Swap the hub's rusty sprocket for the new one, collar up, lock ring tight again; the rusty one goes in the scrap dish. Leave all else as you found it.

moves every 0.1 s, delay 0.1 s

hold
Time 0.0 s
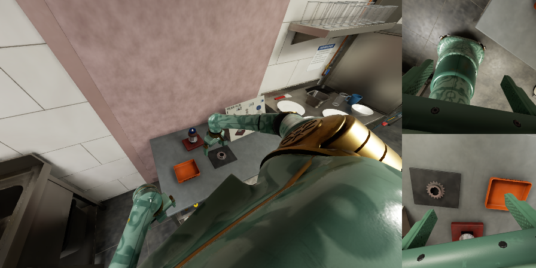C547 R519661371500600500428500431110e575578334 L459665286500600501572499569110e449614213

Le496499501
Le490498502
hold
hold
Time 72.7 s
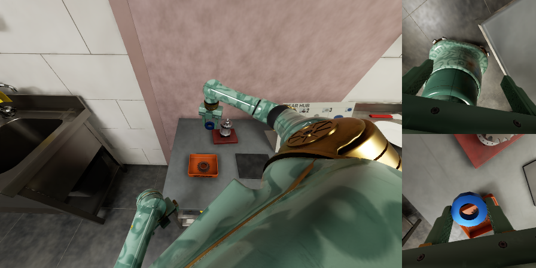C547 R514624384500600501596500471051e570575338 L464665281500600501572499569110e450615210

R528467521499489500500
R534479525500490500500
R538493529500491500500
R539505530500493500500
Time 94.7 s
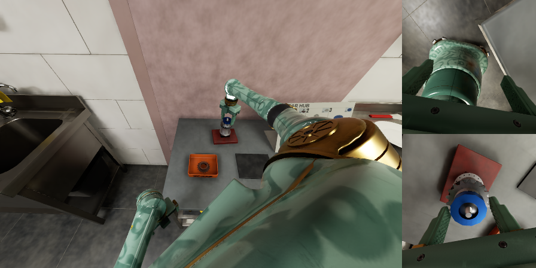C547 R541636405500600500573500432063e570574339 L464665281500600501572499569110e449615210

R501500500500442500500
R500500500500442500500
R500499499500442501500
R500499499500457501500
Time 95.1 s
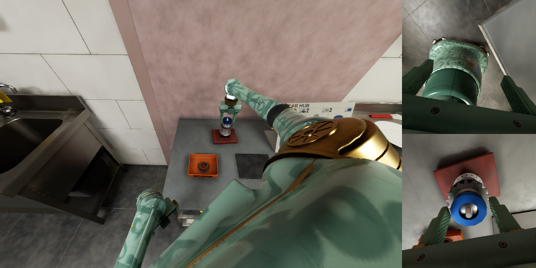C547 R541636405500600500600500501063e569574339 L464665281500600501572499569110e449615210

R500499500500480500500
hold
hold
R500500499500501500460
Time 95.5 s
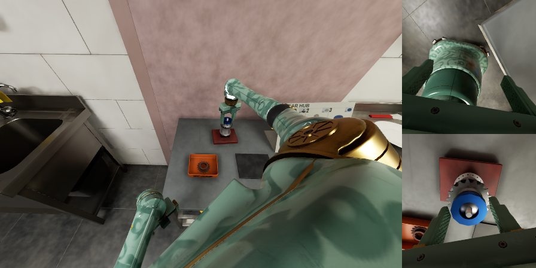C547 R541636405500600500592500539063e570574339 L464665281500600501572499569110e449615210

R500500499500500500460
R500500499500500500460
R500500499500500500490
R500500500500501500490
R500500500500515500490
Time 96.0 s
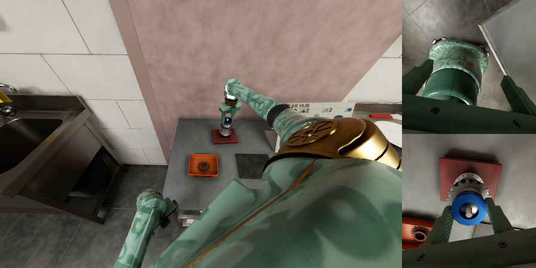C547 R541636405500600500592500539051e570574339 L464665281500600501572499569110e449615210

R500500500500536500500
R500499500500550500500
R500499500500554500500
R500499500500555500500
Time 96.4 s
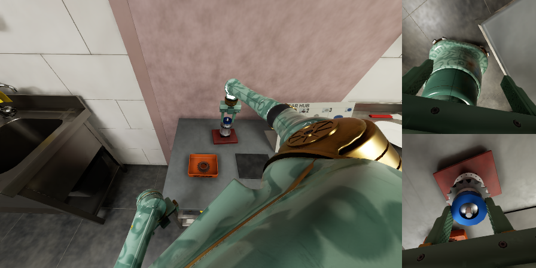C547 R541636405500600500600500495051e570574339 L464665281500600501572499569110e449615210

R500499500500555499500
R500499499500554499500
R501499499500554499500
R501499499500554500500
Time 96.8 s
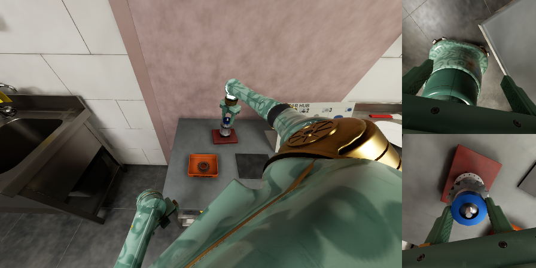C547 R541636405499600500556500417052e570574339 L464665281500600501572499569110e449615209

R501499499500555500500
R500499499500555500500
R500499499500554500500
R500499499500555500500
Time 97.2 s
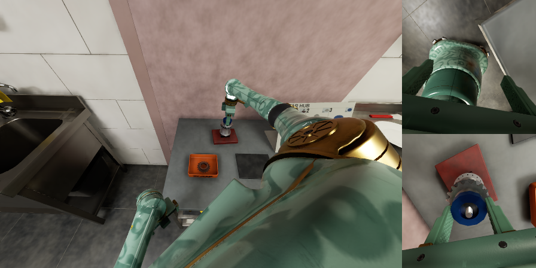C547 R541636405499600500477500403051e570573339 L464665281500600501572499569110e449615209

R501499499500555499500
R501499499500554499500
R500499499500555499500
R500499499500555499500
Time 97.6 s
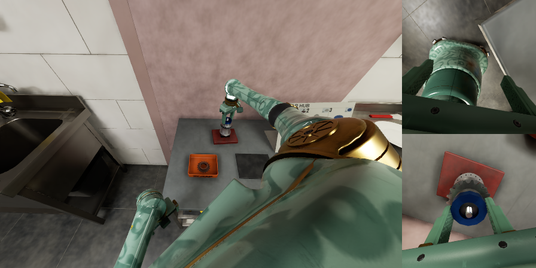C547 R541636405500600501413500450051e571573339 L464665281500600501572499569110e449615209

R500499499500554500500
R500499499500554500500
R500499499500555500500
R500499499500555500500
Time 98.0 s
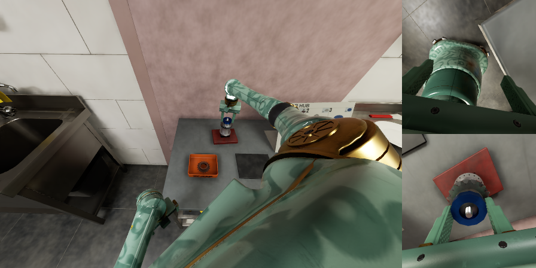C547 R541637405500600501404500529051e571573339 L464665281500600501572499569110e449615210

R500499499500555500500
R500499499500555500500
R500499499500555500500
R500499499500554500500
